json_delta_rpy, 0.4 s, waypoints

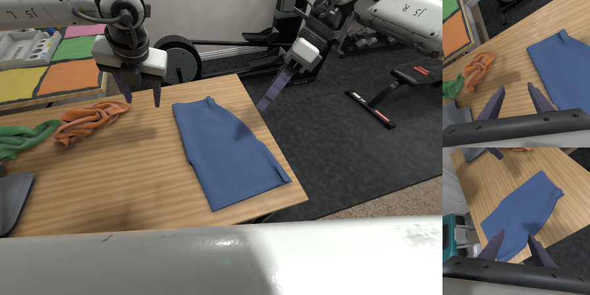R 503 -146 1002, -13 44 -89, 87 -38 -32, 64. L 519 200 1008, 25 28 -93, 3 -96 -28, 63. Base. Head -3 57. Camera 140 -4 1330, 54 -3 -84, -5 -100 0

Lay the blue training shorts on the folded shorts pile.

{"right": {"position": {"x": 10.2, "y": -3.1, "z": -13.5}, "rotation": {"roll": 1.1, "pitch": -5.8, "yaw": 11.5}, "grip": 0.53}, "left": {"position": {"x": -15.1, "y": -30.5, "z": -15.7}, "rotation": {"roll": -1.1, "pitch": 10.0, "yaw": -20.9}, "grip": 0.52}}
